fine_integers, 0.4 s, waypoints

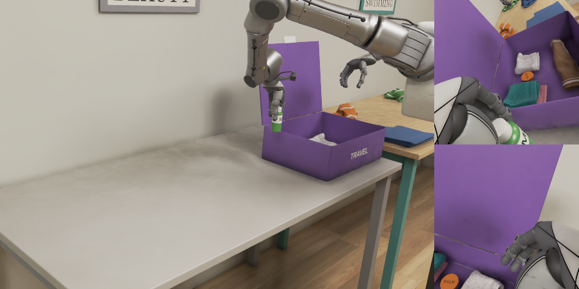R 553 -358 298, -9 42 -90, 99 -1 -10, 54, tips 13 16 134, 25 86 135, 6 86 135, -11 87 132. L 556 147 229, -5 -3 -100, -45 89 0, 28, tips 15 -28 134, 25 -73 135, 7 -72 135, -11 -68 131. Base. Camera -479 1556 667, 65 -69 -31, -71 -70 7
55324,-35773,29754,-19759,-19045,-3308,5418,1286,1573,13403,2489,8613,13526,637,8609,13512,-1132,8687,13150,55570,14746,22892,7153,-29982,203,2800,1494,-2848,13397,2502,-7295,13531,698,-7241,13484,-1099,-6806,13139,0,0,0

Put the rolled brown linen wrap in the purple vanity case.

55635,-36181,30249,-19666,-19001,-3527,5464,1325,1498,13382,2486,8649,13511,641,8560,13531,-1136,8650,13147,55343,12941,22796,7020,-30005,182,1298,1696,-4454,12996,2361,-6028,13178,710,-6942,13388,-1102,-6800,13142,4,14,0
